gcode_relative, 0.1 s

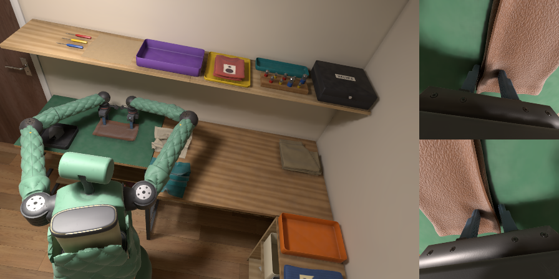R 831 -220 17, -14 5 -99, 93 -33 -15, 39. L 892 -29 17, -14 5 -99, -93 34 15, 40. Base. Camera -694 -215 1547, 63 -27 -73, -24 -96 15

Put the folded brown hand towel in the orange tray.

T1 G91 G1 X-2.6 Y1.1 Z0.1 A0.7 B1.7 C0.0 S31.2
T2 G91 G1 X-2.7 Y1.2 Z-0.4 A0.5 B1.9 C0.0 S31.7
